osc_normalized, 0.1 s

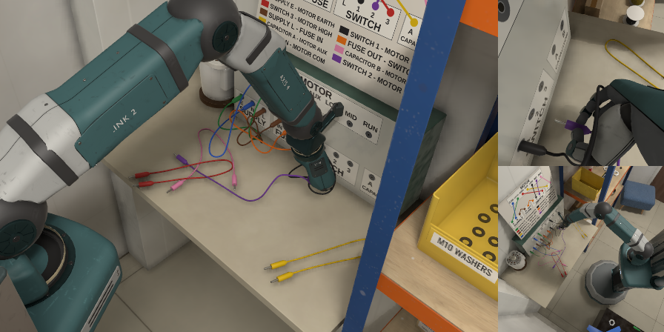R 614 -309 871, 68 23 -69, -49 -56 -67, 1, tips 18 34 107, 20 55 109, 6 46 62. Base. Camera -258 -393 1717, 69 19 -70, 27 -96 1

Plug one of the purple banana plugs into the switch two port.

[0.016, -0.008, -0.001, -0.007, -0.002, 0.007, 0.99, 0.000, 0.000, 0.000, 0.000, 0.000, 0.000, 0.000, 0.000, 0.000, 0.000, 0.000, 0.000]
